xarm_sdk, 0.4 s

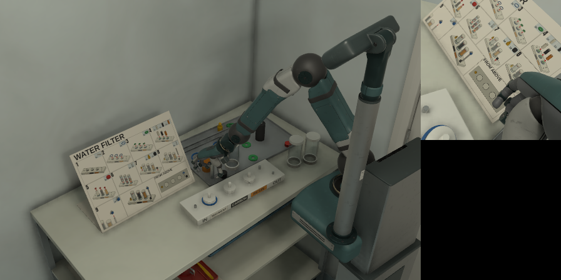R 482 274 128, -4 6 -100, 90 43 -1, 38, tips 15 10 114, 15 83 115, 6 43 74. Base. Camera -696 1084 1378, 65 -46 -61, -58 -81 -1
arm.set_servo_cartesian([482.4, 274.4, 127.5, -179.2, -4.1, 115.2])
arm.set_gripper_position(340)
arm.move_thumb(15.3, 10.0, 114.1)
arm.move_index(15.2, 83.3, 115.0)
arm.move_middle(6.2, 43.5, 74.0)
base.move(0.0, 0.0, 0.0)

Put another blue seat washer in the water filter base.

arm.set_servo_cartesian([565.0, 234.1, 162.8, -179.6, -4.9, 105.9])
arm.set_gripper_position(341)
arm.move_thumb(15.5, 9.8, 114.7)
arm.move_index(15.2, 83.1, 115.0)
arm.move_middle(6.3, 43.5, 74.1)
